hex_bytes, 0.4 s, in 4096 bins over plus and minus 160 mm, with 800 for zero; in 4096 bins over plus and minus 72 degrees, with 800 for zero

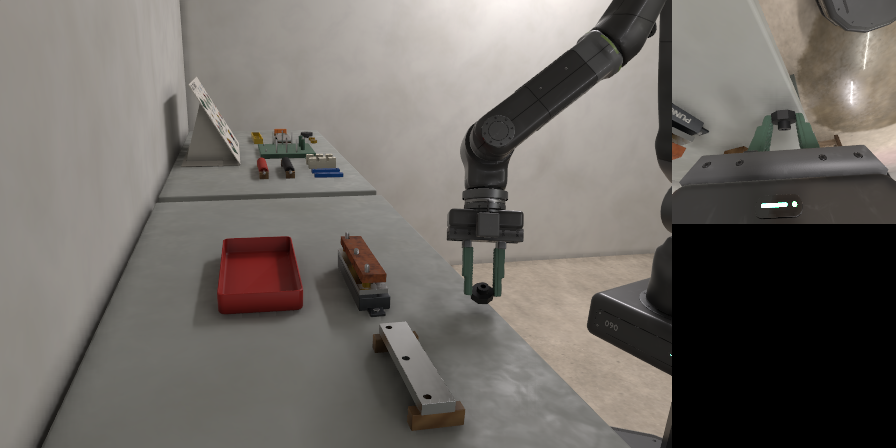R 233 356 768, -4 92 -40, 99 -1 -13, 32. Base. Camera 391, 0 31 95, 100 -2 0

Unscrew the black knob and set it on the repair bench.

79D70482A7FCA93802FD0800800800
